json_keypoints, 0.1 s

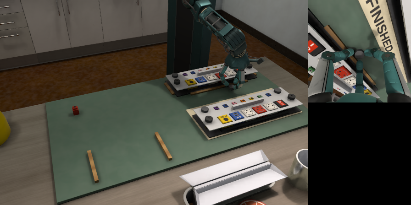R 151 413 793, 0 0 -100, 100 -1 0, 31, tips 0 -25 151, 19 11 151, -20 12 151. Base. Camera 1134 798 1457, -61 -51 -61, -64 77 -1
{"arm": {"points": [151.1, 413.1, 912.7, 125.6, 413.5, 792.7, 176.4, 413.1, 792.7], "thumb": [0.0, -25.3, 151.1], "index": [19.4, 11.2, 150.8], "middle": [-20.2, 11.7, 150.7]}, "base": [0.0, 0.0, 0.000]}

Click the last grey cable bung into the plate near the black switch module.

{"arm": {"points": [151.4, 413.4, 904.6, 139.1, 413.9, 784.6, 163.5, 413.7, 784.6], "thumb": [0.0, -17.2, 148.1], "index": [10.6, 6.0, 146.6], "middle": [-11.4, 7.0, 146.5]}, "base": [-0.2, 0.0, 0.000]}
